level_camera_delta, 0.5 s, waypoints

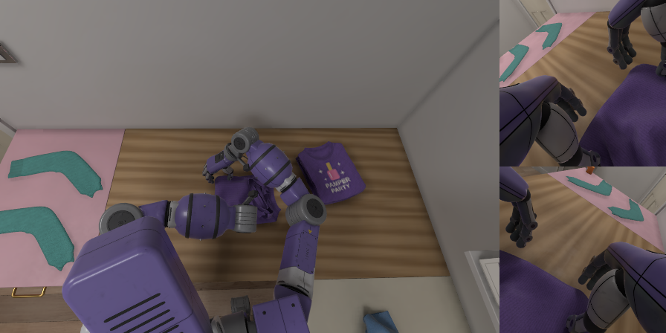R -85 846 382, 6 99 -10, -99 5 -11, 48, tips 15 15 124, 21 79 125, 4 78 125, -12 79 121. L -74 846 241, 8 99 8, 95 -5 -32, 55, tips 15 -12 124, 21 -82 125, 4 -82 126, -13 -83 122. Base. Camera 903, 3 89 46, 100 -3 0

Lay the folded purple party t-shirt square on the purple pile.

R497528500t500500500i500500500m500501500r500500500 L497528503500500500501t500499500i500501500m500500500r500501500 B500500500
